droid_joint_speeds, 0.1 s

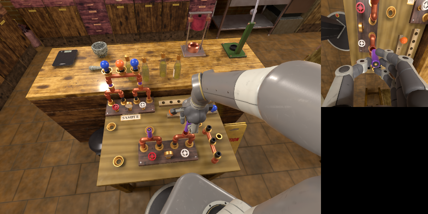R joints -63 3 -22 131 -11 48 -11, 354 255 313, 6 5 -100, 78 62 8, 18, tips 0 -19 176, 30 11 176, 0 22 179, -30 10 176. Torso joints 844. Base. Head 32 55. Camera 0 194 922, 48 30 -82, 53 -85 0

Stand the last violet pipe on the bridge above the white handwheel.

[0.00, 0.00, 0.00, 0.01, 0.01, -0.02, 0.00, 0.98, 0.000, -0.013, 0.012, 0.000, 0.000, 0.000, 0.000, 0.017, 0.015, 0.000, 0.000, 0.000, 0.000, 0.000, 0.000, 0.00, 0.00, 0.00]
